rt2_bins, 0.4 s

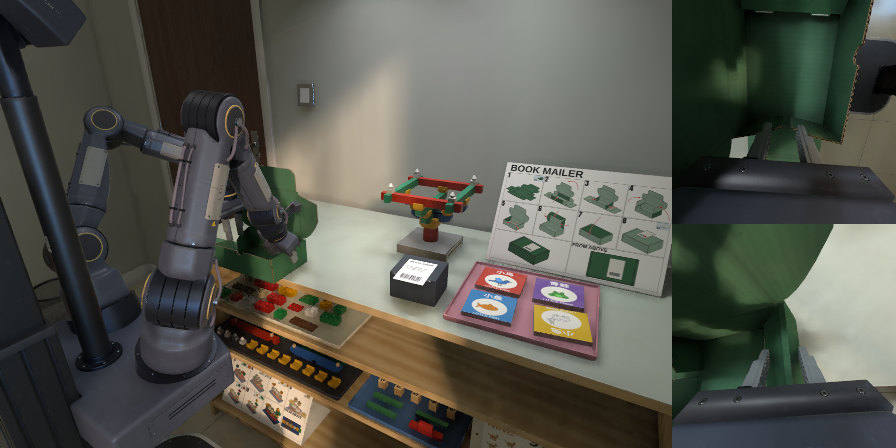R 487 -88 52, 54 22 -81, 0 -97 -26, 40. L 476 118 78, 2 -5 -100, -100 1 -2, 35. Base. Camera -320 -838 579, 76 54 -37, 56 -82 -4

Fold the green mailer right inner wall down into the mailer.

0 129 123 119 91 128 128 199 128 128 128 128 128 128 172 128 128 128
